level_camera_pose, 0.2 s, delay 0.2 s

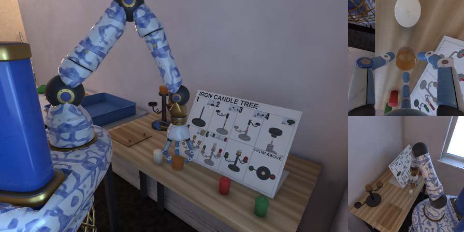R 19 460 719, 0 100 0, 83 0 56, 58, tips 0 -36 146, 32 19 146, -33 19 146. Base. Camera 511, 0 37 93, 100 -1 0
R505615430500600500583500556058t500500500i500500500m500500500 B500500500

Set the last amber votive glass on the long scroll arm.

R505619430500600500583500556046t500506500i496497500m505497500
